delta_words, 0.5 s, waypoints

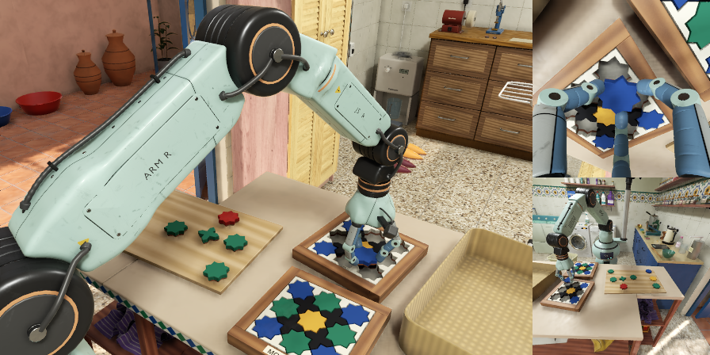R 203 572 726, 0 100 0, -95 0 32, 44, tips 0 -31 147, 26 15 147, -26 15 147. Base. Camera 641, 0 48 88, 100 0 0

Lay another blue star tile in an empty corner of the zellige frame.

R right 15 down 13 near 9 tipaway 0 close 15t500506499i496495499m503495499 B500500500
